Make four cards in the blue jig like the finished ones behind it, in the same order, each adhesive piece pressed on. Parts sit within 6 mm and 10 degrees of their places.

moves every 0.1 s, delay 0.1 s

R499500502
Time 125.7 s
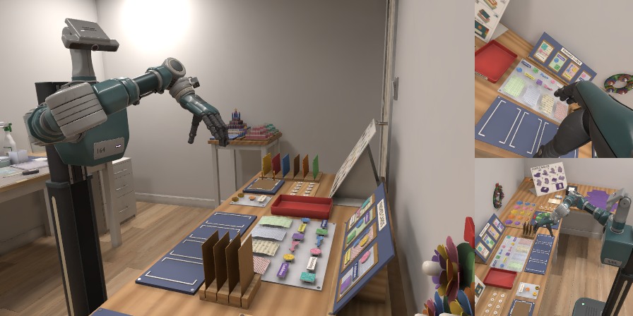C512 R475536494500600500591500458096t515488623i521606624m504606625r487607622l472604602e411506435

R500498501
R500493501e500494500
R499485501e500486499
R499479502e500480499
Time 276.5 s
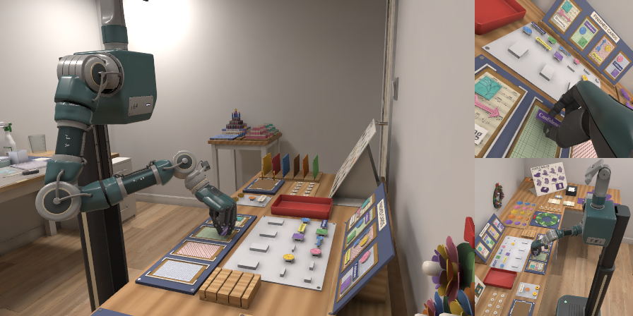C512 R484598477503600498594497465004t515532624i516559626m506545563r489542556l478542551e385563451

Rt501506499i501493498r500501500
Rt500502499i500498499r500501500
Rt500499500i500501500r500499500
Rt500499500i500501500r500499500
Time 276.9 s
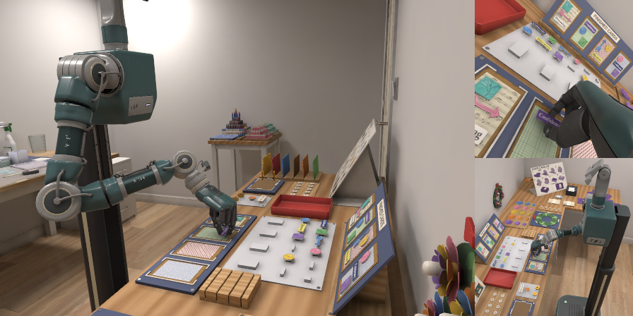C512 R485598477503600499594497465006t515531624i516560626m506545563r490542556l478542551e385563451

Rt500498500i500502500
Rt501497500i500502500
Rt500495500i499504500
Rt500495500
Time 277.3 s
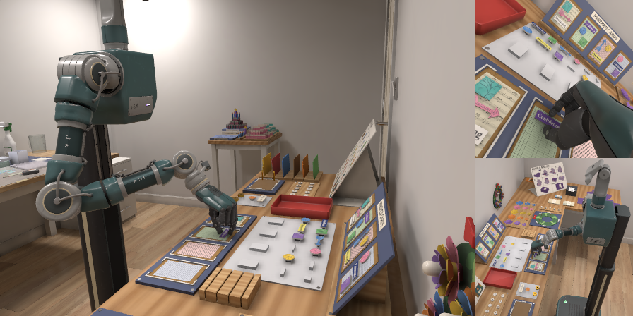C512 R485598477503600499594497465009t515529624i516563626m506545563r490542556l478542551e385563451

Rt500495500i500502500
hold
hold
R499497501
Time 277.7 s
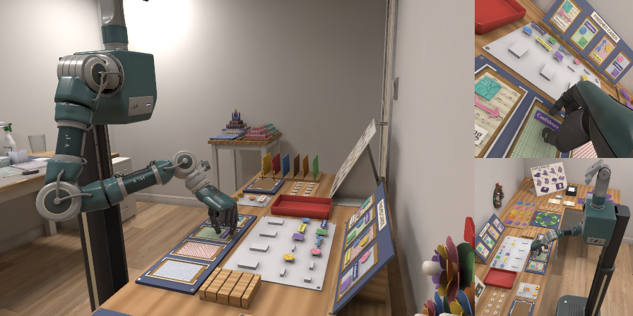C512 R485598477503600499594497465014t515525624i516565626m506545563r490542556l478542551e385563451

R498494501501500501500
R494493502502500505500t500501501i499502500m500499503r500499502l500499501
R491495503503500509500t500503501i499501500m500499507r500499504l501497503
R491498503504500509500t500503500m500499507l501498505
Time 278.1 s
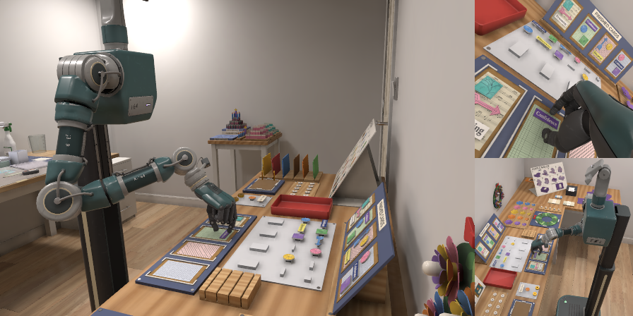C512 R481596477494600502594506465013t515526625i515566626m507543568r490541559l478539554e387563450

R492501503503500508500m500500505r500500506l500499503
R495504502502500505500m500501504l500500502
R498507501m500500502r500500504l501500502
R499505501m500500502l501500502
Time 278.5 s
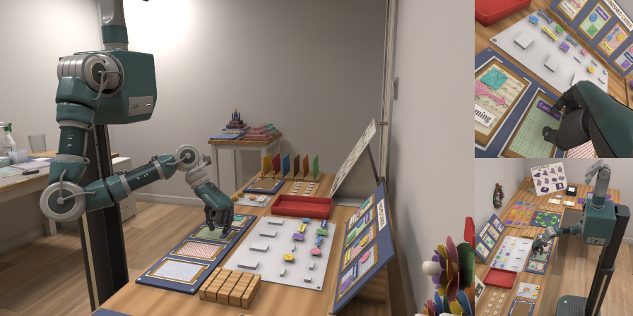C512 R480597477489599504593512465012t515528624i515565626m507544572r490541564l478539557e388563451

Ri500501500m500500502r500500502
Rl500500502
hold
Ri500502500
hold
Rt500497500i500505500
R498501502t500492500i500512500
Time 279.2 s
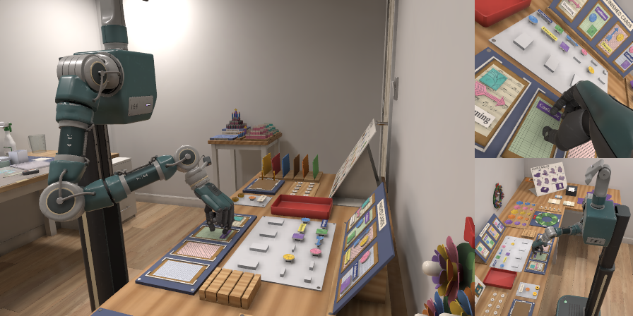C512 R480597477489599504593512465013t515527624i515565625m507544574r490541566l478539559e388563451

R500497502i500513500
R505487503i499513500
R514479504499500499500i500504500
R530485508499500498500i500497500
